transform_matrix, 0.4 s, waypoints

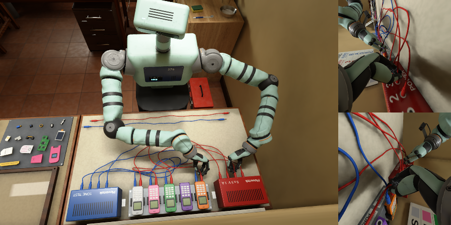R 556 142 50, 68 0 -73, 0 100 0, 0, tips 15 34 104, 20 40 104, 6 47 106. L 556 300 51, 68 0 -73, 1 100 0, 0, tips 15 -33 104, 20 -41 105, 7 -46 106. Base. Camera 725 -48 892, -51 7 -86, 8 100 4
right matrix: -0.733 -0.001 0.680 0.556 -0.003 1.000 -0.002 0.142 -0.680 -0.004 -0.733 0.050; gripper: 0.000; thumb: 0.015 0.034 0.104; index: 0.020 0.040 0.104; middle: 0.006 0.047 0.106
left matrix: -0.732 0.008 0.681 0.556 0.007 1.000 -0.004 0.300 -0.681 0.002 -0.732 0.051; gripper: 0.000; thumb: 0.015 -0.033 0.104; index: 0.020 -0.041 0.105; middle: 0.007 -0.046 0.106
base: 0.000 0.000 0.000

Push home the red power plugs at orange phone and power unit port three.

right matrix: -0.740 0.001 0.673 0.555 0.002 1.000 0.000 0.142 -0.673 0.002 -0.740 0.048; gripper: 0.015; thumb: 0.013 0.024 0.105; index: 0.020 0.054 0.105; middle: 0.005 0.055 0.105
left matrix: -0.737 0.007 0.676 0.554 0.008 1.000 -0.002 0.299 -0.676 0.004 -0.737 0.049; gripper: 0.014; thumb: 0.013 -0.024 0.104; index: 0.020 -0.051 0.105; middle: 0.007 -0.055 0.105
